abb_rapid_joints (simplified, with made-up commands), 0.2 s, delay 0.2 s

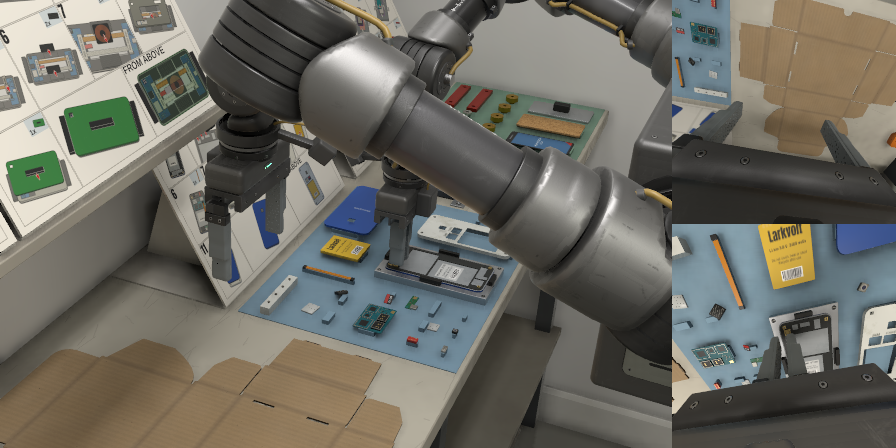R joints 106 24 -124 111 -59 3 -8, 483 -195 42, 0 0 -100, 4 -100 0, 10. L joints 120 17 -114 96 -73 27 167, 539 146 214, 0 0 -100, 0 100 0, 110. Torso joints 702. Base. Camera 17 1048 823, 36 -79 -49, -90 -43 4
T_ROB_R: MoveAbsJ [105.5,23.8,-124.0,111.5,-59.3,3.4,-7.8], v10, fine, tool0;
T_ROB_R: g_MoveTo 10.0;
T_ROB_L: MoveAbsJ [120.0,16.8,-113.8,96.0,-72.6,27.0,167.3], v10, fine, tool0;
T_ROB_L: g_MoveTo 110.0;
Set_torso [702.2];
Set_base [0.0,0.0,0.0];

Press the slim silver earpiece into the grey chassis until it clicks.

T_ROB_R: MoveAbsJ [105.9,14.2,-119.5,121.7,-60.3,0.2,11.4], v300, fine, tool0;
T_ROB_R: g_MoveTo 12.2;
T_ROB_L: MoveAbsJ [119.9,16.7,-113.8,96.0,-72.6,26.9,167.4], v10, fine, tool0;
